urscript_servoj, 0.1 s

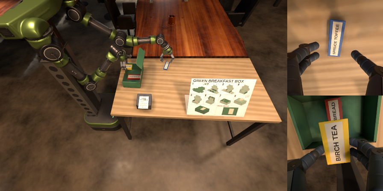R joints -32 7 125 29 -99 138, 419 41 954, 9 0 -100, -10 -100 -1, 47, tips 0 -29 145, 12 34 147, -12 36 146. L joints -1 46 49 11 -56 164, 790 187 877, 0 0 -100, 97 -25 0, 66, tips 0 42 145, 12 -41 147, -12 -41 146. Torso joints 605. Base. Camera 696 -865 1817, -9 56 -82, 100 6 -7
servoj([-0.5550, 0.1152, 2.1775, 0.4994, -1.7318, 2.4123]) # right
rq_move(161) # right
set_thumb([0.000, -0.029, 0.145]) # right
set_index([0.012, 0.034, 0.147]) # right
set_middle([-0.012, 0.036, 0.146]) # right
servoj([-0.0240, 0.7949, 0.8583, 0.1839, -0.9699, 2.8586]) # left
rq_move(121) # left
set_thumb([0.000, 0.042, 0.145]) # left
set_index([0.012, -0.041, 0.147]) # left
set_middle([-0.012, -0.041, 0.146]) # left
set_torso([0.605])
set_base([0.000, 0.000, 0.0000])

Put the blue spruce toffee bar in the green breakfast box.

servoj([-0.5349, 0.1296, 2.1357, 0.5084, -1.7151, 2.3854]) # right
rq_move(191) # right
set_thumb([0.000, -0.019, 0.143]) # right
set_index([0.012, 0.020, 0.145]) # right
set_middle([-0.012, 0.031, 0.146]) # right
servoj([-0.0227, 0.8012, 0.8198, 0.1960, -0.9414, 2.8395]) # left
set_middle([-0.012, -0.040, 0.146]) # left
